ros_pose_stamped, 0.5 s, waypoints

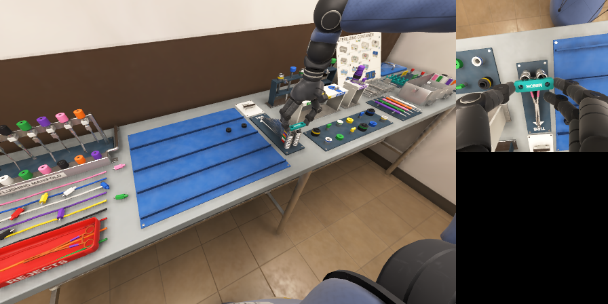R 642 -432 118, 0 0 -100, -3 100 0, 61, tips 0 -42 176, 15 48 178, -15 34 177. Base. Head -14 44. Camera 134 -27 538, 69 -17 -70, -24 -97 0
pose: {position: {x: 0.6415, y: -0.4320, z: 0.1178}, orientation: {x: -0.016, y: 1.000, z: 0.002, w: 0.002}}
gripper: {position: 0.0609}
thumb: {thumb_x: 0.0000, thumb_y: -0.0424, thumb_z: 0.1761}
index: {index_x: 0.0152, index_y: 0.0478, index_z: 0.1781}
middle: {middle_x: -0.0152, middle_y: 0.0343, middle_z: 0.1772}
base: {forward: 0.0000, left: 0.0000, turn_left: 0.000}
head: {pan: -0.246, tilt: 0.770}

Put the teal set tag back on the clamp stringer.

pose: {position: {x: 0.6417, y: -0.4316, z: 0.1056}, orientation: {x: -0.016, y: 1.000, z: 0.003, w: 0.002}}
gripper: {position: 0.0461}
thumb: {thumb_x: 0.0000, thumb_y: -0.0336, thumb_z: 0.1748}
index: {index_x: 0.0152, index_y: 0.0349, index_z: 0.1768}
middle: {middle_x: -0.0152, middle_y: 0.0340, middle_z: 0.1772}
head: {pan: -0.244, tilt: 0.771}
